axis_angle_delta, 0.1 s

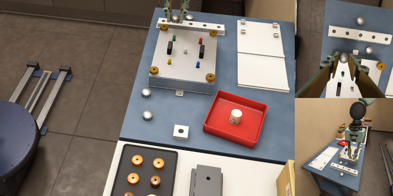R 851 196 105, 1 0 -100, 100 0 1, 29. Camera 916 -806 782, -10 66 -74, 99 17 1

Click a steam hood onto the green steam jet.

position: 0.4 -4.0 1.5; rotation: -0.22 0.97 -0.10 0.6; gripper: 0.1
